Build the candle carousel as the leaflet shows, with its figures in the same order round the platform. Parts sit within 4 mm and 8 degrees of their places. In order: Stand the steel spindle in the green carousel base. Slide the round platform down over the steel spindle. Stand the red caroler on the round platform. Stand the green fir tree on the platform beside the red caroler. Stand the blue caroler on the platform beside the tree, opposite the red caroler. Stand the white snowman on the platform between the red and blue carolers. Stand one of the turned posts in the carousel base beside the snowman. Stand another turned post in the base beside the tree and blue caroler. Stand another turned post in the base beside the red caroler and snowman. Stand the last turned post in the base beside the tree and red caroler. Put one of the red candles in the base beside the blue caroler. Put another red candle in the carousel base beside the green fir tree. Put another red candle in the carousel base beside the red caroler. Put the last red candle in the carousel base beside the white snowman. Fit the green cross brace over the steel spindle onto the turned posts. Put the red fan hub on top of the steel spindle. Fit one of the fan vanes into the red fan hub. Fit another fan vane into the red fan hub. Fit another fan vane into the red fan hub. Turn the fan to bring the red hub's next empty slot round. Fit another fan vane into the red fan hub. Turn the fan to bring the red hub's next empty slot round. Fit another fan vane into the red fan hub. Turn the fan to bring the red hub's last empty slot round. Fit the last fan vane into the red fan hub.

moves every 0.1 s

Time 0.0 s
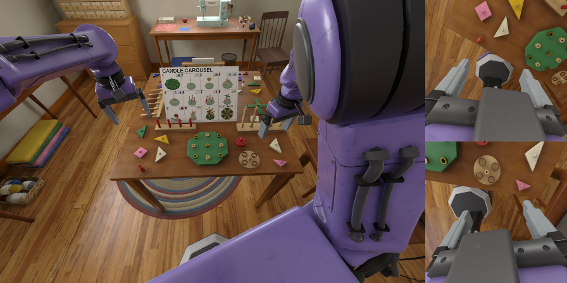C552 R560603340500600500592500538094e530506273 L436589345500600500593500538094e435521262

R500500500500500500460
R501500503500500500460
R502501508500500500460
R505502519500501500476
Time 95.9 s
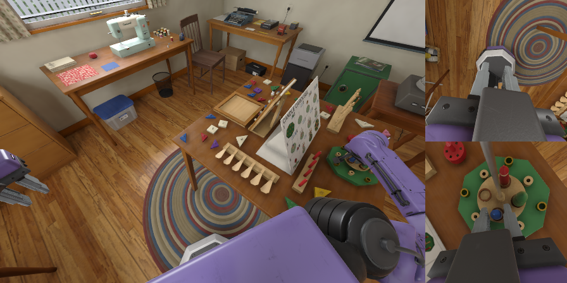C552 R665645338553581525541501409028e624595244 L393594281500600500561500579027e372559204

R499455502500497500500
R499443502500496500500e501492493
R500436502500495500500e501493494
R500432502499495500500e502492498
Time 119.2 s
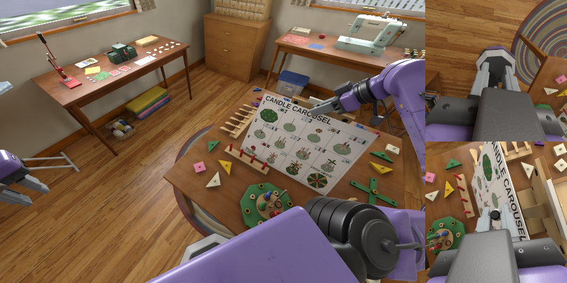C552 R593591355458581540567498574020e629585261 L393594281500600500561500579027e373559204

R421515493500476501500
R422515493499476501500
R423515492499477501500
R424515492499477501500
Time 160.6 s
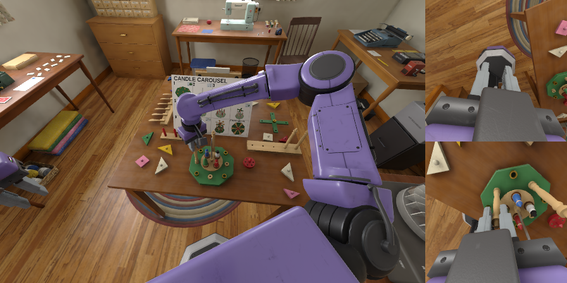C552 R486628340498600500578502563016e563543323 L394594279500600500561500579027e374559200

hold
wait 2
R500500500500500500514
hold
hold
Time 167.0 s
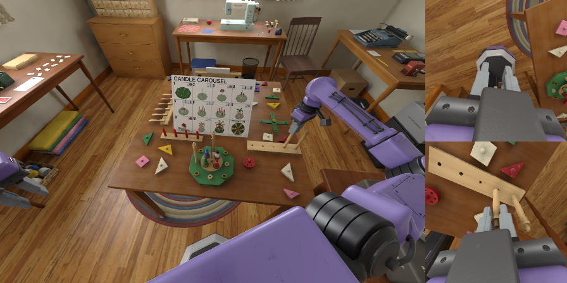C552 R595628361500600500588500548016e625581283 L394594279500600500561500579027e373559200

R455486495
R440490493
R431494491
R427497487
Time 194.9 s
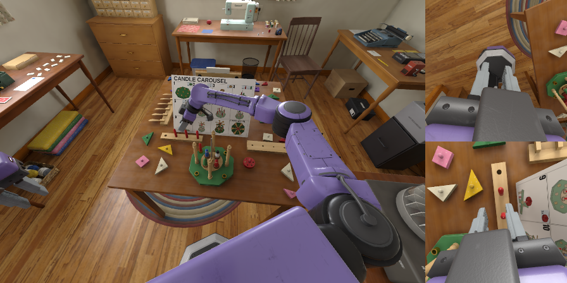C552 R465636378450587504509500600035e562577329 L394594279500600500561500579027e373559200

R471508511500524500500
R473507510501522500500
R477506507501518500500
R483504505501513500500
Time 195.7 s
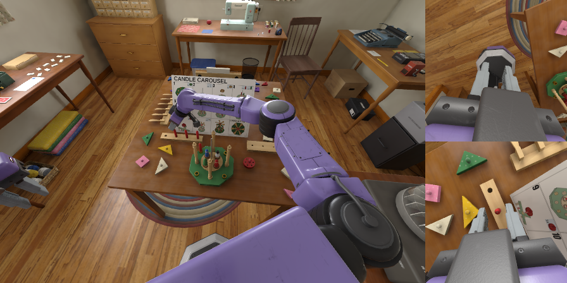C552 R455639382453587518536500593035e551576329 L394594279500600500561500579027e374559200

hold
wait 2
R500504500
R500509500
R500519500
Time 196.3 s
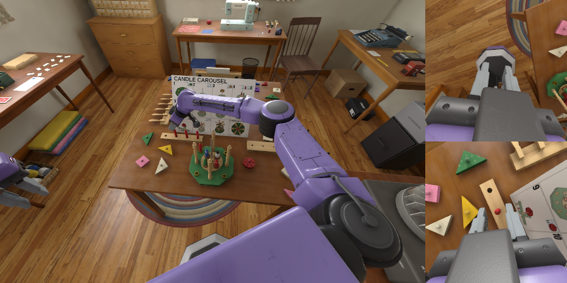C552 R455639382453587518536500593035e550577329 L394594279500600500561500579027e374559200

R500527500
R500531500e495517497
R500531499e495518497
R501525500
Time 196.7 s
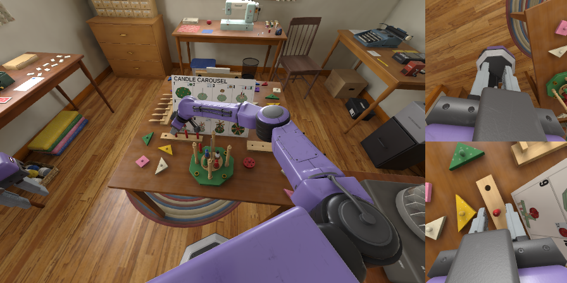C552 R455649382453587518536500593035e549581328 L394594279500600500561500579027e374559200

R501519499
hold
hold
R500502500
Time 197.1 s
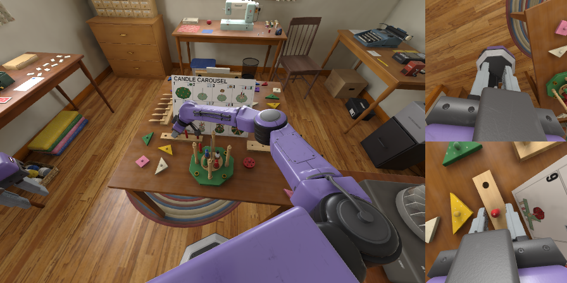C552 R455653382453587518536500593035e548584327 L394594279500600500561500579027e374559200

hold
R500500500500500500472
hold
hold
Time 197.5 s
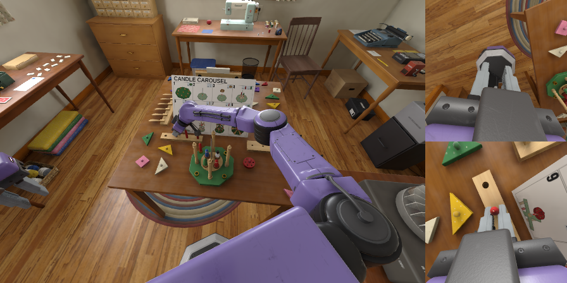C552 R455653382453587518536500593012e548584327 L394594279500600500561500579027e374559200

hold
hold
hold
R500494500
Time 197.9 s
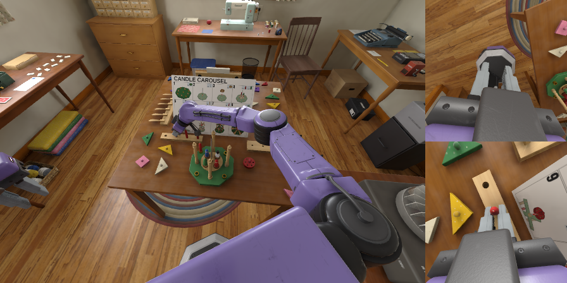C552 R455653382453587518536500593012e548584327 L394594279500600500561500579027e374559200

R500488500500501500500
R499484499500504500500
R497483496500509500500
R490484487500515500500
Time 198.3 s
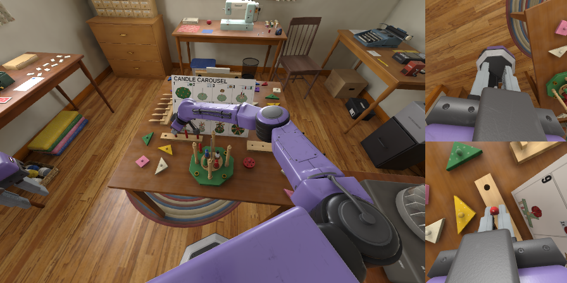C552 R454649381454587520541500591012e549581328 L394594279500600500561500579027e373559200

R483486477500520500500e493478501
R474490465500522500500e484480499
R470493458500523500500
R474496458500523500500
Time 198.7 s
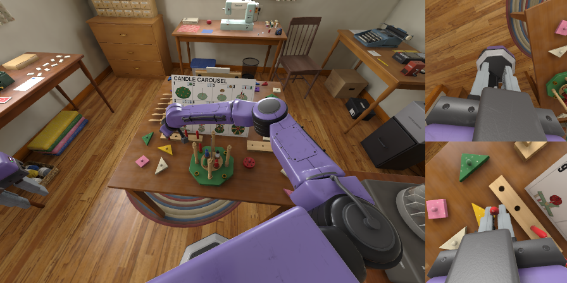C552 R446645371460587530561500579012e545574328 L394594279500600500561500579027e374559200

R482497463500524500500
R493499466500525500500
R501499467500525500500e486484495
R510499466500525500500e493486497
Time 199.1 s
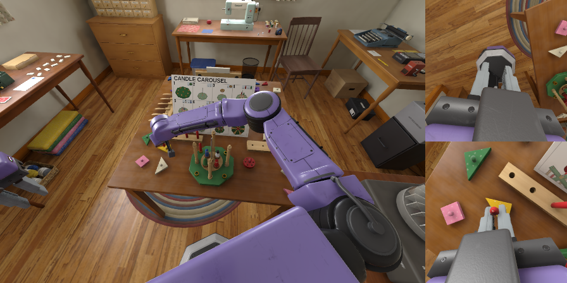C552 R444645360470587540579500561012e538567326 L394594279500600500561500579027e374559200

R518499465500526500500
R526498464500526500500
R533499462500526500500
R541499460500526500500e506479499
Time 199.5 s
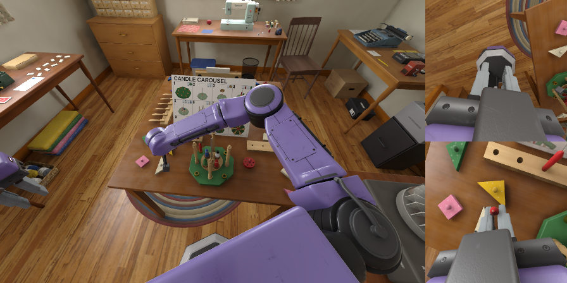C552 R451645348481586547593500537012e538562326 L394594279500600500561500579027e374559200

R549499459500526500500e509478499
R554498460499525500500e512477499
R558499461499525499500e514477499
R557499463499525499500e511478498
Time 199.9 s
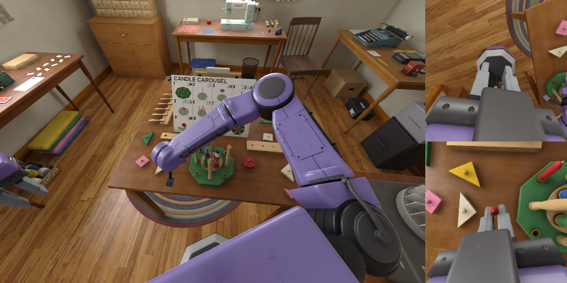C552 R468644336493586550599501511012e541555326 L394594279500600500561500579027e374559200

R555499465500525499500e508480497
R549499470500523499500
R541499474500520499500
R531499481499515499500
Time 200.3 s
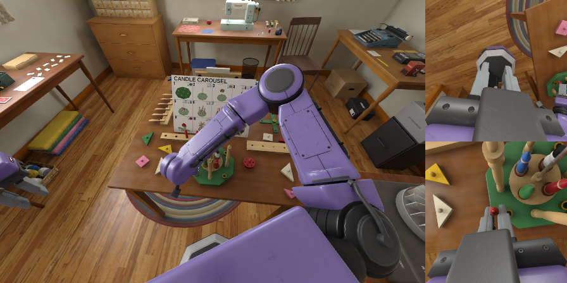C552 R481644327504586550599501490012e544549325 L394594279500600500561500579027e374559200

R521500486499510499500
R512500492499506499500
hold
hold
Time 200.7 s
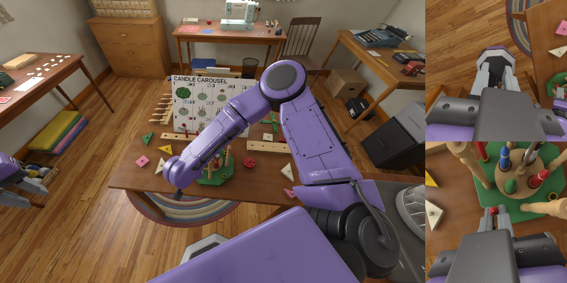C552 R486644324510587549598500481012e544547324 L394594279500600500561500579027e374559200

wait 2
R500501501
R500502501499500501500
R500504502
R500506502
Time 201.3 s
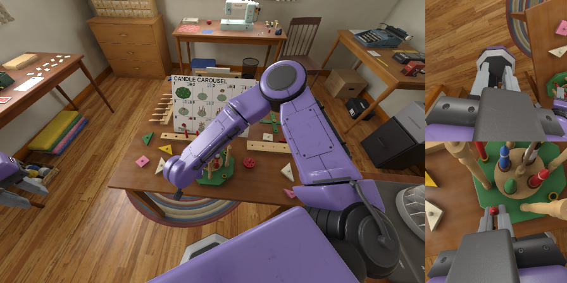C552 R486644324509587549598500481012e544547324 L394594279500600500561500579027e374559200

R501507501
R500507501e499508502
R500507500
R500507500
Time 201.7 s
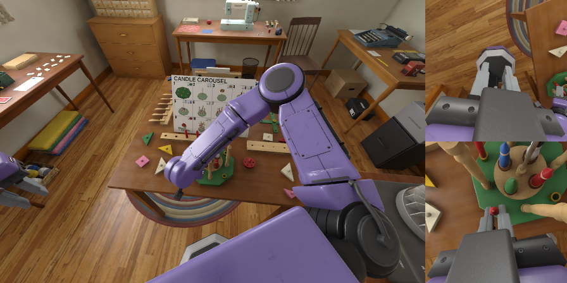C552 R486646324509587548598500481012e544549324 L394594279500600500561500579027e374559200

R500507500
R500507499
R500507499
R500507499
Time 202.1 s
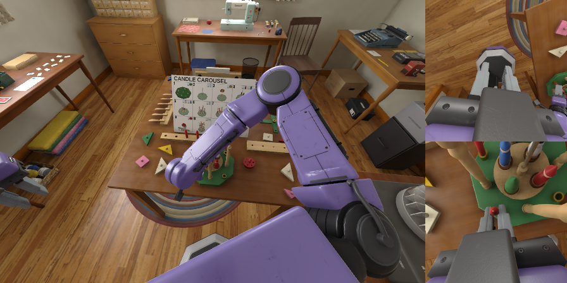C552 R486648325509587549598500481012e543551325 L394594279500600500561500579027e374559200

R500506499499500500500
hold
hold
R500500500499500500500
hold
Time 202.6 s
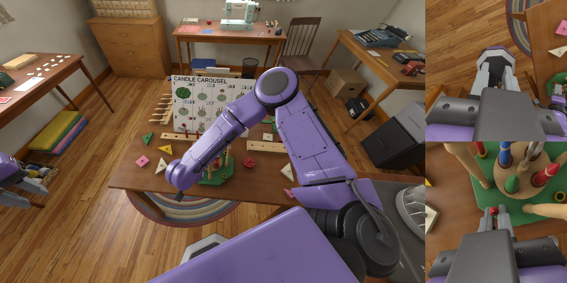C552 R486650325509587549598500481012e542551325 L394594279500600500561500579027e373559200

hold
hold
hold
hold
R500500500499500500515
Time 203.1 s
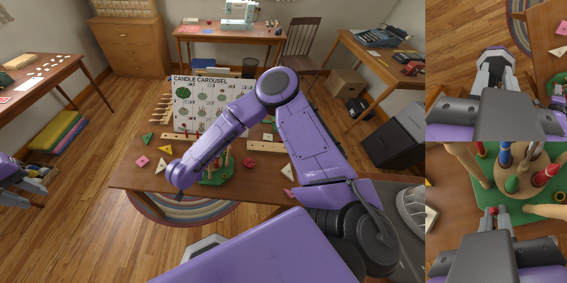C552 R486649325509587549598500481012e542551325 L394594279500600500561500579027e374559200

hold
hold
hold
R501496500
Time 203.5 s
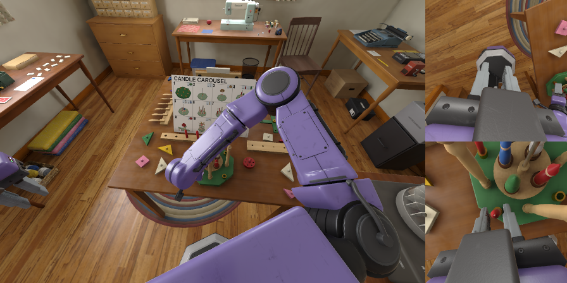C552 R486650325509587548598500481027e543551325 L394594279500600500561500579027e374559200

R501491500
R500480500500499500500
R498467500499496500500e515482497
R492457502497493501500e521480497
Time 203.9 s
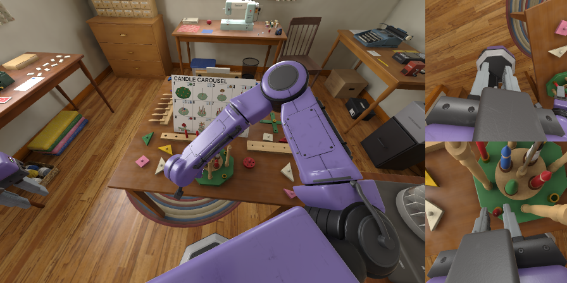C552 R486643325508588548599500483027e545548324 L394594279500600500561500579027e374559200

R484452506495490501500e523482497
R474457511494488501500e517490499
R464470516493486500500e504501501
R460486525493485500500e498514505
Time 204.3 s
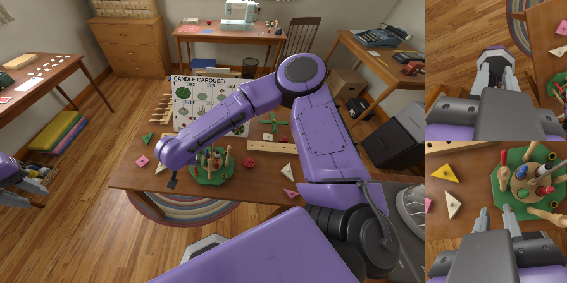C552 R479631327502590543600500494027e550544324 L394594279500600500561500579027e373559200

R461499538492484500500e497524508
R469507550493484500508e501531510
R479511561493485500500e505533510
R489512566494487500500e506532509
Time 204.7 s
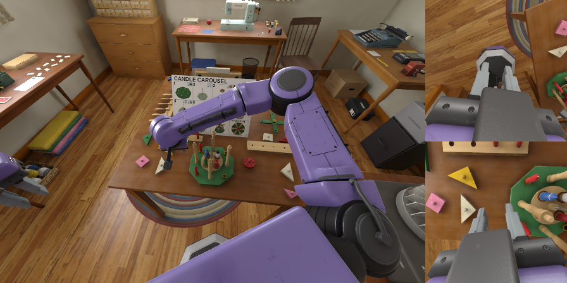C552 R468632343496594534599500513035e550552326 L394594279500600500561500579027e374559200

R495513569495488500500e505529507
R500513570496489500500e503530506
R503513569496490500500e500527504
R506512565497491499500e495527503
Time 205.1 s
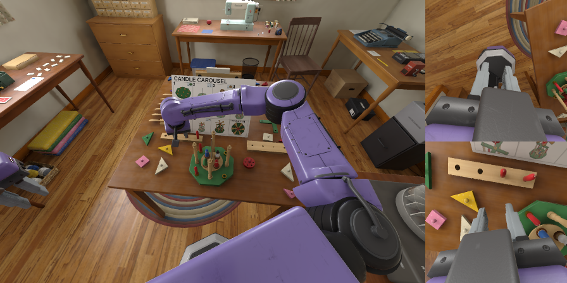C552 R468635362493596529597500523035e551561328 L394594279500600500561500579027e374559200

R506511557497492499500
R506509545498493499500
R505506533
R503504521499497500500
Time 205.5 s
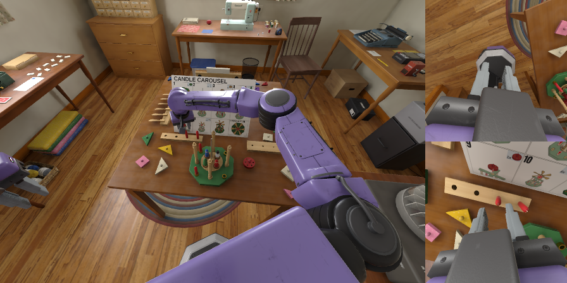C552 R470639378492597525595500531035e548567328 L394594279500600500561500579027e374559200

hold
hold
hold
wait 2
R500504500
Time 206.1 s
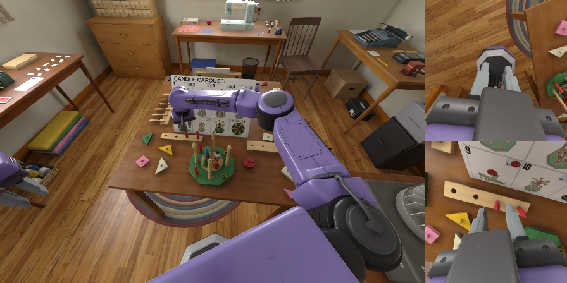C552 R470639380491597524595500532035e547568328 L394594279500600500561500579027e374559200

R500510500
R500519500
R500527501501500500500
R500532501e495517499
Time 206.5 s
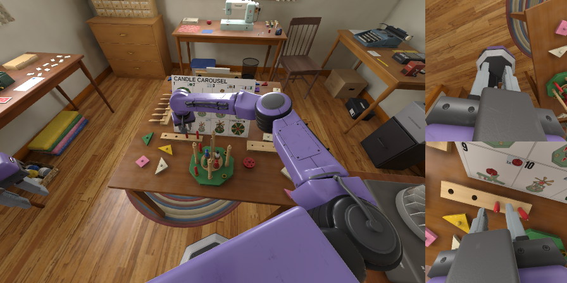C552 R470643380492597524595500532035e546570328 L394594279500600500561500579027e374559200

R500532500e495517499
R500526500e495514499
R501518500e496511500
R501510500
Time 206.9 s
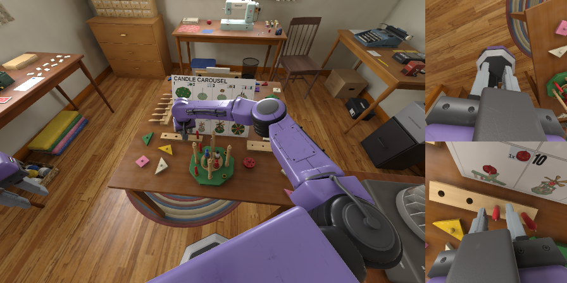C552 R470652380492597525595500532035e545575328 L394594279500600500561500579027e374559200

hold
R500502500
hold
R500500500500500500472
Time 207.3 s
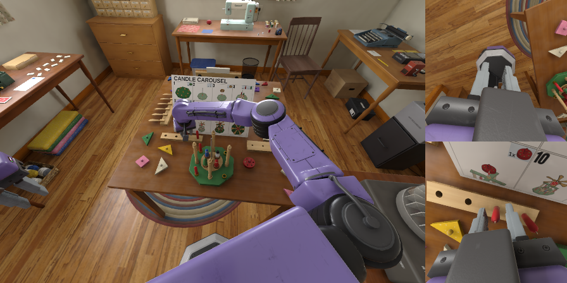C552 R470653381492596525595500532035e545576328 L394594279500600500561500579027e374559200

hold
hold
hold
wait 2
R500494500
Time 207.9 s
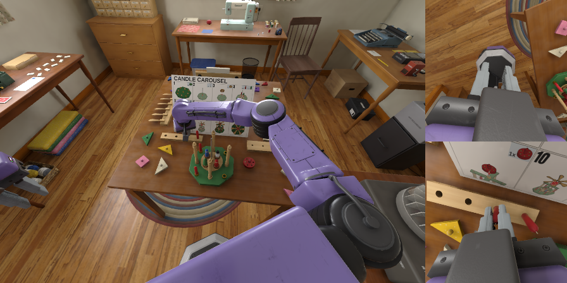C552 R470653380492596525595500532012e545575328 L394594279500600500561500579027e374559200

R500487499
R501481493500499500500
R502479486
R503476477499499500500
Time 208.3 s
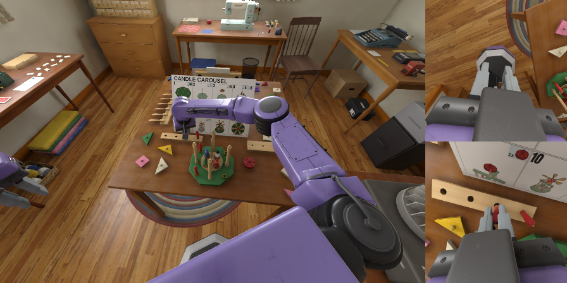C552 R470649379491596525595500532012e547572328 L394594279500600500561500579027e374559200

R503475469499499499500e518482502
R504473465499498499500
R504473462499498499500
R505473462498498499500
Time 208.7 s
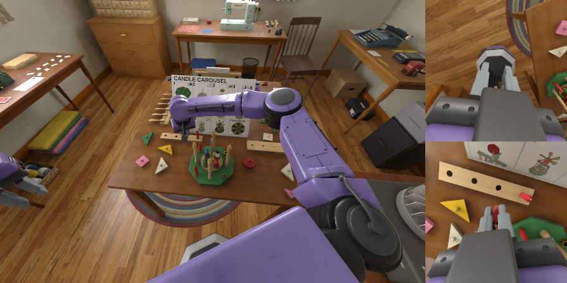C552 R471640369491596525594500534012e552566329 L394594279500600500561500579027e374559200

R505473461498498499500
R505471459e515479498
R505469456499498500500e516478497
R506465450499498500500e516476496
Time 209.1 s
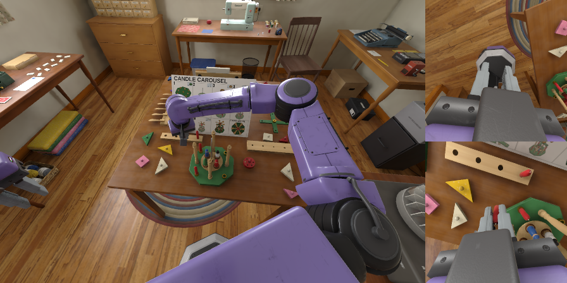C552 R472633358491597524593500535012e557559328 L394594279500600500561500579027e374559200

R509464445499497499500e515475495
R514472442498497499500
R521485442499497499500
R530499442e525486494
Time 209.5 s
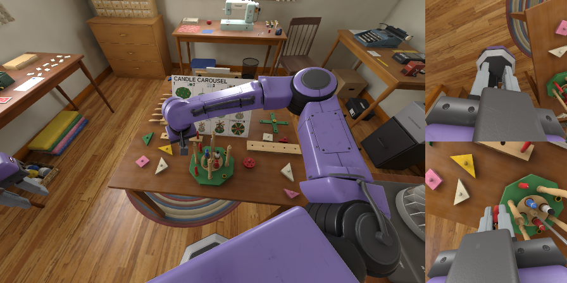C552 R476623339490597523592500539012e563552327 L394594279500600500561500579027e374559200

R538509443500498500500e530492494
R543514444500498500500e533499495
R544516446e531501495
R539515453e525502495
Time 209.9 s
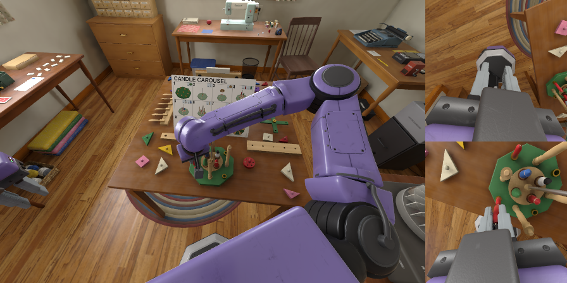C552 R487626322489597523591500540012e573550325 L394594279500600500561500579027e373559200

R534514462500499500500e521503495
R532516477500500500500e523507495
R533519491501502500500e528512495
R539526506501504500500e538520492
